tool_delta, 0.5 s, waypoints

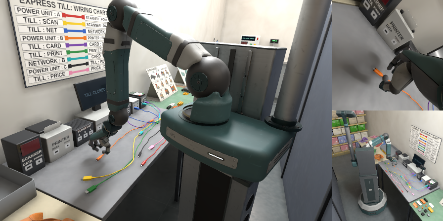R -265 517 785, 6 99 13, -92 0 40, 10, tips 18 29 107, 18 65 108, 6 43 74. Base. Camera 1343, 2 36 93, 100 -5 0

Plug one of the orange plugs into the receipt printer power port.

R512499527498493490501t500500499i500500500m500500501 B500500500
